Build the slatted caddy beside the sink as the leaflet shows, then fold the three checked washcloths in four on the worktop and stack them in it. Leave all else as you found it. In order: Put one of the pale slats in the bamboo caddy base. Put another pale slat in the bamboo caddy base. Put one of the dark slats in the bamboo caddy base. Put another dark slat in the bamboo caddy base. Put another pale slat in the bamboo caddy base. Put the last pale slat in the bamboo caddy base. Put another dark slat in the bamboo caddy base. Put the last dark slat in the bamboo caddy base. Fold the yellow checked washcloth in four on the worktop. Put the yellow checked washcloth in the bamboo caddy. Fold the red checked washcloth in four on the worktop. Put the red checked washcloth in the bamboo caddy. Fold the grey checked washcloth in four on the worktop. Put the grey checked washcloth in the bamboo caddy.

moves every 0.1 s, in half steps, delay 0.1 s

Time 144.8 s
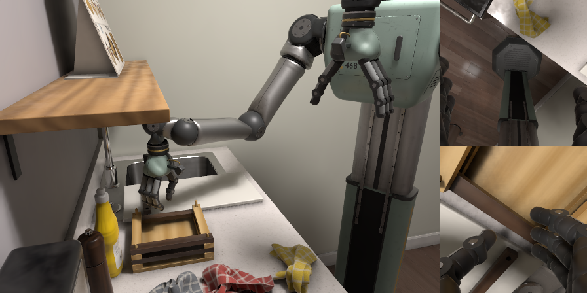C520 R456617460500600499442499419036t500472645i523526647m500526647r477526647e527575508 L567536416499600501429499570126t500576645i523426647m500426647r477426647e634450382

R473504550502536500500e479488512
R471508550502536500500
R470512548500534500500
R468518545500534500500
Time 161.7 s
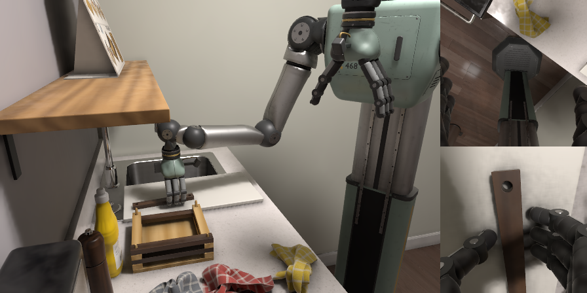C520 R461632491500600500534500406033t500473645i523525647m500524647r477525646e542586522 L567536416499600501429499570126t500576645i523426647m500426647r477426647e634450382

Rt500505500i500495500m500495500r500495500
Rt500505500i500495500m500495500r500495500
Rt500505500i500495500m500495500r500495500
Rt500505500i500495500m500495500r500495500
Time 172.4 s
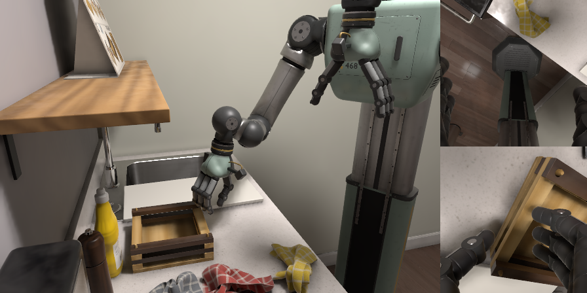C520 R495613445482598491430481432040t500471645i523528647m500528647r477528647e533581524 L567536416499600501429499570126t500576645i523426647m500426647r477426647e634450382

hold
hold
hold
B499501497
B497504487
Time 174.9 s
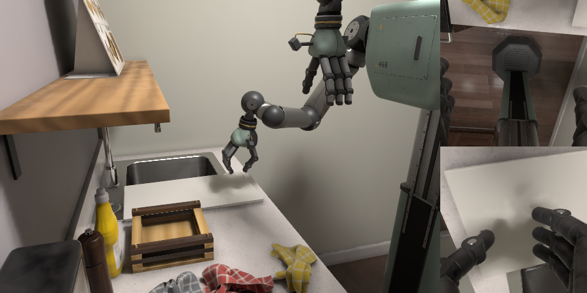C520 R515612507480598501405481477040t500471645i523528647m500528647r477528647e588581557 L563536446500600501474499597126t500576645i523426647m500426647r477426647e603450383

L502500502
L501502508502498500500
L503504512504496498500
L505506516506496499500e486518497
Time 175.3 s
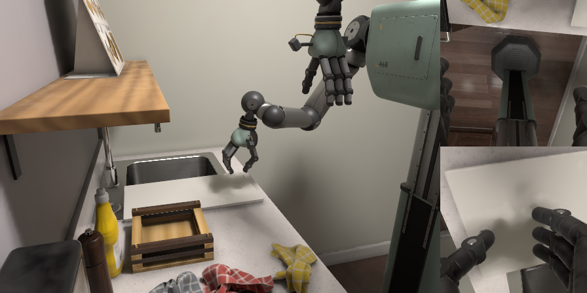C520 R515613507480598501405481477040t500471645i523528647m500528647r477528647e587581557 L563537448500600502472498596126t500576645i523426647m500426647r477426647e602450383

L504506520506494499500e482522494
L504508524508492499500e480524496
L503508530510492499500e478526496
L505508533512490497500e478532494
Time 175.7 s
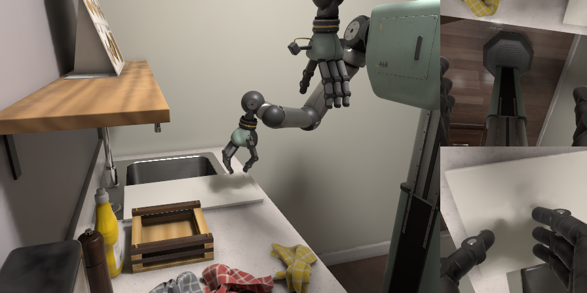C520 R515612507480598501405481477040t500471645i523528647m500528647r477528647e587581557 L563539452501600507468493595126t500576645i523426647m500426647r477426647e599454383

L507508537512488495500e476536494
L506510541514486495500e474540494
L508508545517486493500e474544494
L508506549519484492500e473550492
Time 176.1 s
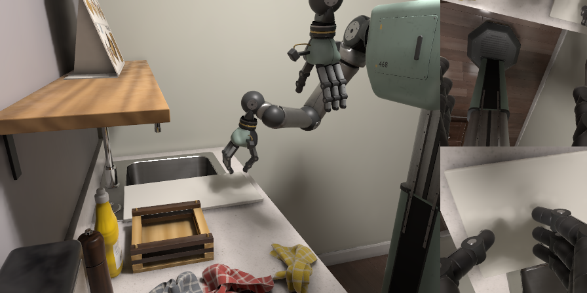C520 R515612507480598501405481477040t500471645i523528647m500528647r477528647e587581557 L564541461503598517459486590126t500576645i523426647m500426647r477426647e594461381

L508504549519480492500e473554492
L508502551521478490500e475558492
L509500553523476488500e477564492
L507496553523474486500e476570494
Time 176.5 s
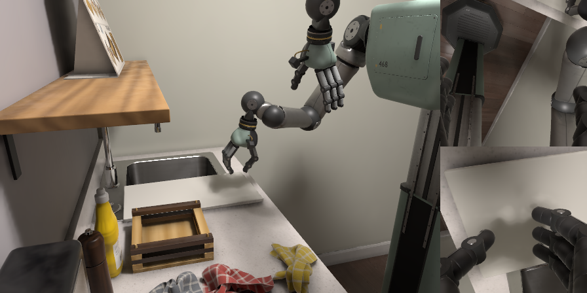C520 R515613507480598501405481477040t500471645i523528647m500528647r477528647e588581557 L565541472507594533445476580126t500576645i523426647m500426647r477426647e589472380

L506492551524472484500e479574492
L504490551526470482500e483578490
L502486548528468478500e489578491
L498482544528466474500e491586493
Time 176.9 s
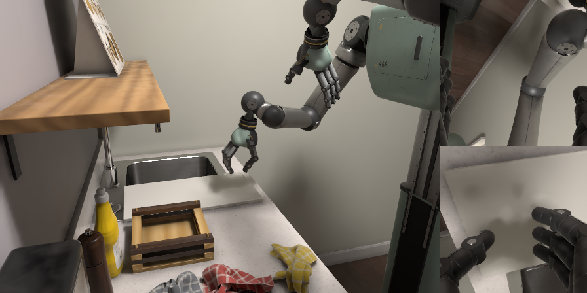C520 R515612507480598501405481477040t500471645i523528647m500528647r477528647e588581557 L565539484510585551426472561126t500576645i523426647m500426647r477426647e584487379

L494478540529464472500e494590495
L491478535529462468500e498592496
L485476529529462466500e504594498
L480474522529460462500e510596499
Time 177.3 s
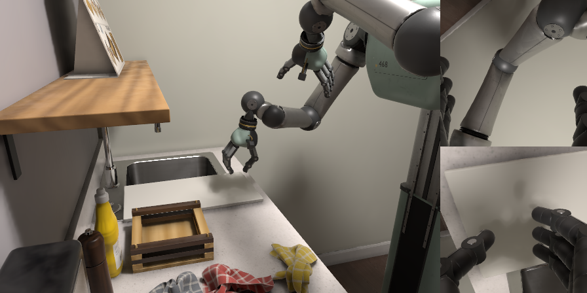C520 R515613507480598501405481477040t500471645i523528647m500528647r477528647e588581557 L563534492510570571407481532126t500576645i523426647m500426647r477426647e583506378

L475474512530458458500e518592496
L470478503530456456500e524596498
L466482495530458454500e530596501
L465486489533458449500e538598503
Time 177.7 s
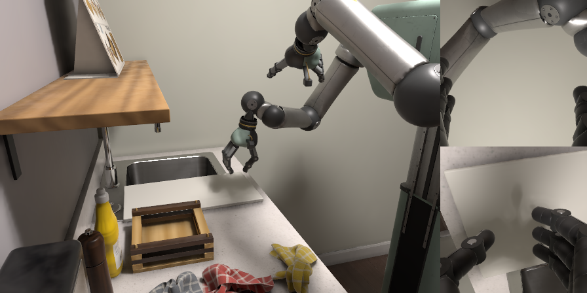C520 R515612507480598501405481477040t500471645i523528647m500528647r477528647e588581557 L556529494504550587400509500126t500576645i523426647m500426647r477426647e586526377

L466492481533460447500e544596504
L470500477533462445500e550592506
L474506474533466441500e555590509
L477510470533468441500e561584509
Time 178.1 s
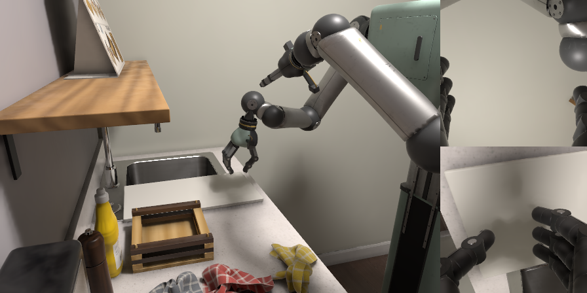C520 R515612507480598501405481477040t500471645i523528647m500528647r477528647e587581557 L547528489492525597420556479126t500576645i523426647m500426647r477426647e598551379

L477516464535468441500e567580512
L476522458535470441500e573574513
L476530452536472439500e575568513
L477536446534472439500e579562515
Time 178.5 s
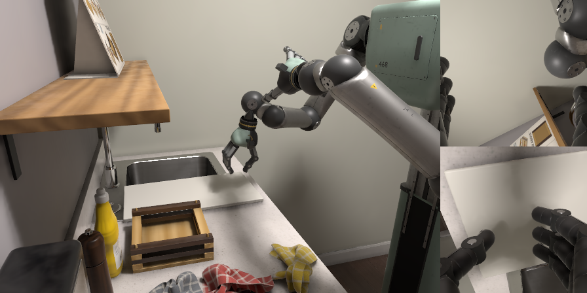C520 R515612507480598501405481477040t500471645i523528647m500528647r477528647e588581557 L541533480477506597459590485126t500576645i523426647m500426647r477426647e614567381

L479542440533470441500e583556515
L484548436533472443500e587550516
L488556433533472443500e587542516
L492560429533472445500e589536518
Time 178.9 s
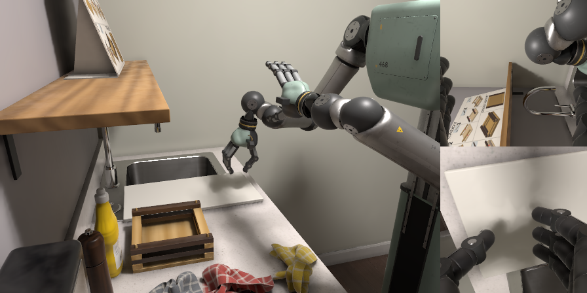C520 R515612507480598501405481477040t500471645i523528647m500528647r477528647e587581557 L537542467460497591499600503126t500576645i523426647m500426647r477426647e628576384

L498564428533474447500
L505568426533474447500
L509568426530474451500
L515570427530474452500
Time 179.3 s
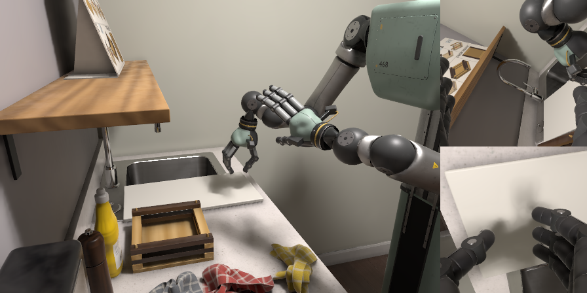C520 R515612507480598501405481477040t500471645i523528647m500528647r477528647e588581557 L536557450441496580535589530126t500576645i523426647m500426647r477426647e647582387

L520572428530474454500
L528570430528474456500
L532568431526474460500
L534566433525476462500
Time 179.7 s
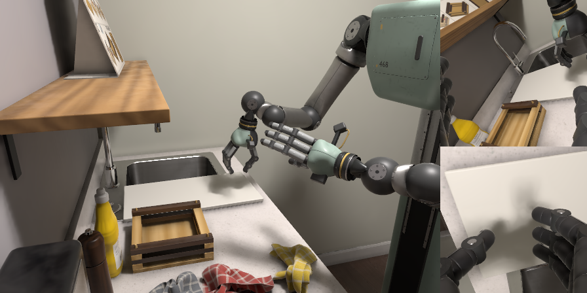C520 R515612507480598501405481477040t500471645i523528647m500528647r477528647e588581557 L541573434426502567552564556126t500576645i523426647m500426647r477426647e666584391

L538564435525476464500e567488510
L540560437523476466500e566484508
L543556444521478470500e559484509
L543550446519478472500e555484511
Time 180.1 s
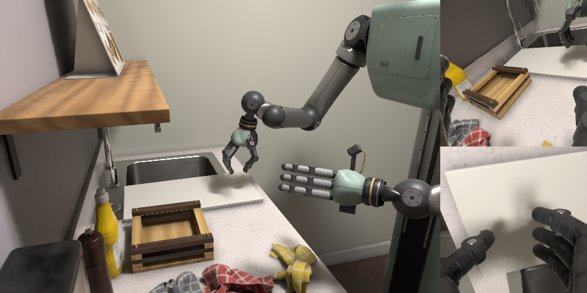C520 R515612507480598501405481477040t500471645i523528647m500528647r477528647e587581557 L550588418416513553553535577126t500576645i523426647m500426647r477426647e684581394

L543546450516480475500e549484508
L542540456516482477500e543482508
L542538460516482479500e541482508
L539532463512484483500
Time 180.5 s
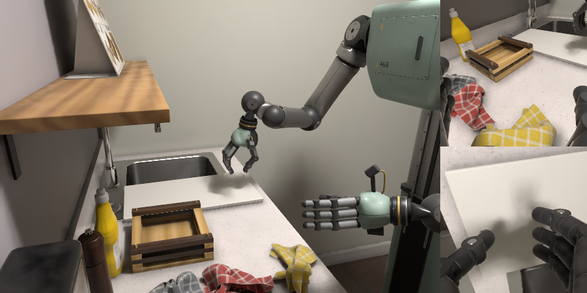C520 R515612507480598501405481477040t500471645i523528647m500528647r477528647e587581557 L558597408412521544547517587126t500576645i523426647m500426647r477426647e693578396

L535526467509486485500
L533522473509488487500
L528520476509490489500e522486502
L524516480507492491500e518486498
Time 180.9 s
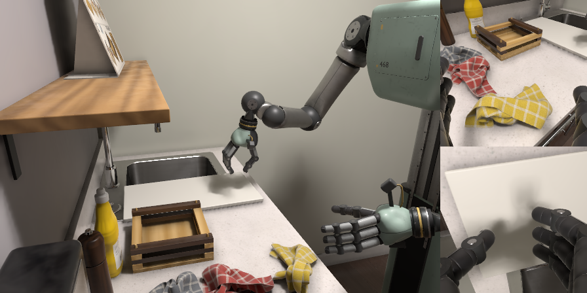C520 R515612507480598501405481477040t500471645i523528647m500528647r477528647e587581557 L566603401411527536539505592126t500576645i523426647m500426647r477426647e700574398

L519510486505492492500e514490499
L515508489503494494500
L508504495
hold
